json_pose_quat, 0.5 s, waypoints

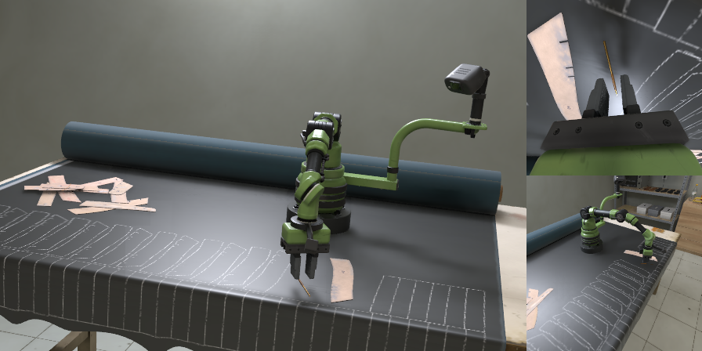R 440 41 36, 0 0 -100, 46 -89 0, 22. Camera 1814 267 602, -94 -22 -25, -25 97 7
{"arm": {"position": [0.440, 0.041, 0.036], "rotation": [0.001, 0.971, 0.238, 0.001], "gripper": 0.022}}

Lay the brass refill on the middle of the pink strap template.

{"arm": {"position": [0.441, 0.042, 0.015]}}
